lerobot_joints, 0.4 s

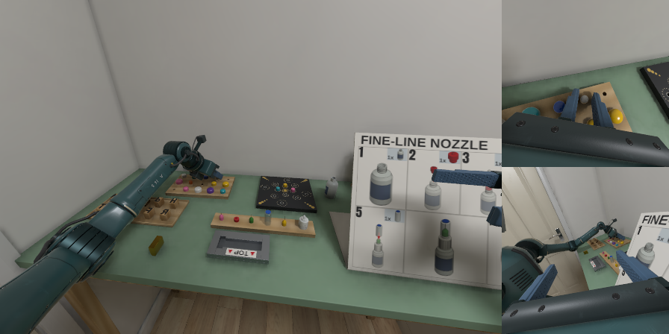R joints 31 37 17 111 -57 90 -25, 388 -229 1062, 12 99 -7, 99 -12 -12, 110. L joints 60 31 -33 64 -126 66 -10, 713 274 849, 65 -27 -71, -38 -93 0, 24. Torso joints 255. Base. Camera 119 18 1212, 87 18 -46, 20 -98 0
{"right_j1.pos": 30.7, "right_j2.pos": 37.4, "right_j3.pos": 17.2, "right_j4.pos": 111.1, "right_j5.pos": -57.2, "right_j6.pos": 89.9, "right_j7.pos": -25.4, "right_grip.pos": 100, "left_j1.pos": 59.9, "left_j2.pos": 30.5, "left_j3.pos": -33.1, "left_j4.pos": 64.3, "left_j5.pos": -125.7, "left_j6.pos": 65.8, "left_j7.pos": -10.1, "left_grip.pos": 22, "t1.pos": 254.9, "forward.pos": 0.0, "left.pos": 0.0, "turn_left.pos": 0.0}

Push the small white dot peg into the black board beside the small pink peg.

{"right_j1.pos": 30.7, "right_j2.pos": 37.4, "right_j3.pos": 17.2, "right_j4.pos": 111.1, "right_j5.pos": -57.2, "right_j6.pos": 89.9, "right_j7.pos": -25.4, "right_grip.pos": 100, "left_j1.pos": 59.9, "left_j2.pos": 30.5, "left_j3.pos": -33.1, "left_j4.pos": 64.3, "left_j5.pos": -125.7, "left_j6.pos": 65.9, "left_j7.pos": -10.1, "left_grip.pos": 0, "t1.pos": 254.9, "forward.pos": -0.2, "left.pos": 0.1, "turn_left.pos": 0.0}
